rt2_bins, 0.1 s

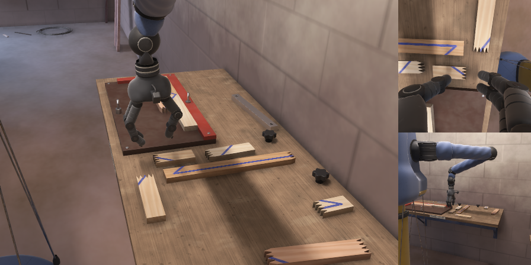R 533 -287 926, 6 0 -100, -98 17 -6, 57, tips 0 -41 177, 15 39 178, -15 39 178. Base. Camera 202 -1236 1475, 39 79 -48, 90 -43 2

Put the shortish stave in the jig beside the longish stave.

0 120 108 128 128 130 127 160 128 128 128 128 128 128 128 128 128 128 128 128
